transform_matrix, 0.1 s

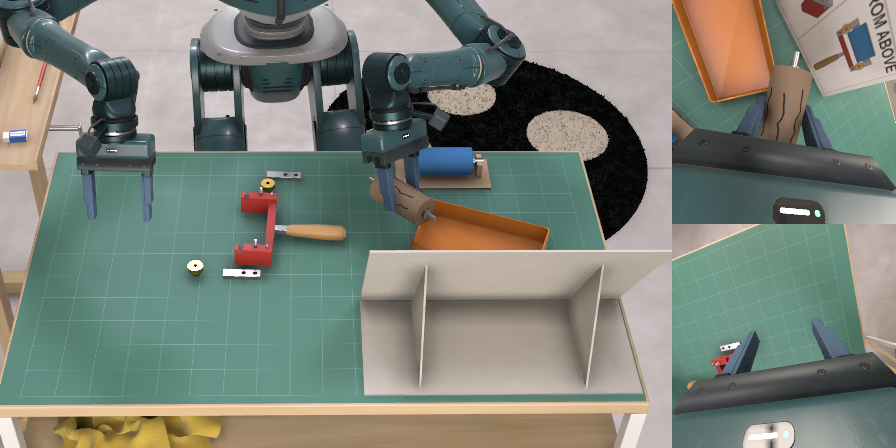R 615 -285 162, 37 -4 -93, -15 -99 -1, 74. L 576 164 116, 43 10 -90, 61 -76 21, 49. Base. Camera 1904 -114 1344, -72 9 -69, 11 99 2
right matrix: 0.917 -0.150 0.370 0.615 -0.144 -0.989 -0.045 -0.285 0.373 -0.012 -0.928 0.162; gripper: 0.074
left matrix: 0.662 0.611 0.434 0.576 0.638 -0.764 0.101 0.164 0.393 0.210 -0.895 0.116; gripper: 0.049
base: 0.000 0.000 0.000

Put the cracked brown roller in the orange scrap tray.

right matrix: 0.917 -0.150 0.370 0.615 -0.144 -0.989 -0.045 -0.285 0.372 -0.012 -0.928 0.162
left matrix: 0.557 0.711 0.430 0.586 0.737 -0.662 0.139 0.215 0.383 0.239 -0.892 0.117; gripper: 0.039
